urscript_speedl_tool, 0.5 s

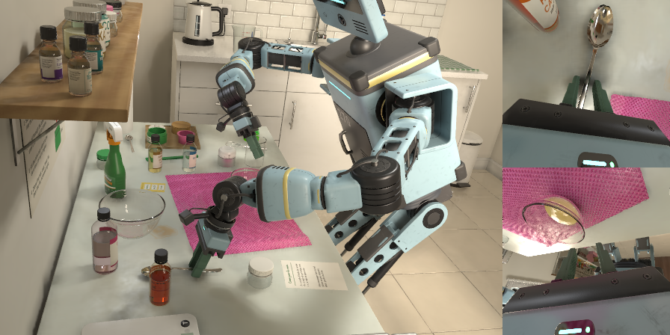R 87 608 1387, 49 78 -39, 25 30 92, 36. L -57 699 904, -33 94 -9, -27 0 96, 25. Base. Camera 714, 5 43 90, 99 -10 0

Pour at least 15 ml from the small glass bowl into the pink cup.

speedl(in_tool([0.000, 0.000, 0.000, 0.00, 0.00, 0.00]), a=5) # right
rq_move(171) # right
speedl(in_tool([0.017, 0.000, -0.047, 0.00, 0.00, 0.00]), a=5) # left
rq_move(186) # left
set_base([0.000, 0.000, 0.000])
